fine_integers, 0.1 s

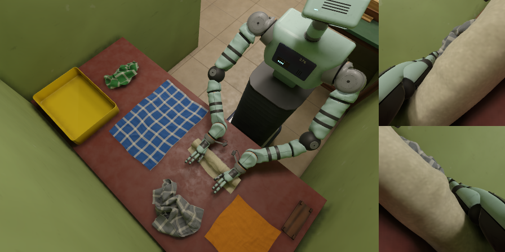R 643 -78 -4, 46 -3 -89, 89 -7 46, 25, tips 46 87 62, 23 121 81, 3 129 86. L 657 111 -4, 46 -4 -89, -89 6 -46, 25, tips 46 -87 62, 23 -121 82, 3 -129 85. Base. Camera 927 111 1178, -30 -27 -91, -68 73 1
64318,-7766,-441,20270,18753,4652,2474,4573,8743,6224,2269,12079,8111,321,12877,8559,65722,11118,-390,-18963,20315,-4973,2494,4618,-8703,6240,2253,-12057,8159,318,-12857,8531,0,0,0

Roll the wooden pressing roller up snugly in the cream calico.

65635,-7929,-727,20201,18706,4679,2539,4593,8734,6222,2268,12082,8109,312,12869,8569,66981,11034,-583,-18930,20264,-4989,2418,4518,-8803,6240,2242,-11970,8207,321,-12859,8526,12,-4,-1
